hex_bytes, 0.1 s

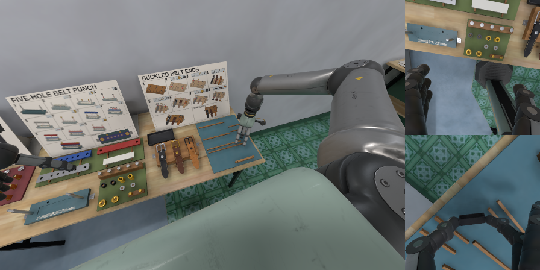R 243 659 492, -3 99 -10, -34 -11 -94, 40, tips 0 -30 145, 23 94 136, 0 28 147, -23 99 133. L -443 357 120, 0 100 0, 93 0 37, 126, tips 0 76 145, 23 -74 147, 0 -74 147, -23 -74 147. Base. Head -22 54. Camera 704, 0 81 59, 100 0 0

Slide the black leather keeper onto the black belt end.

7778C57D180780F86ECCC800800800800800800800800800800800800800800800800800800000800800800800800800800800800800800800800800800800800
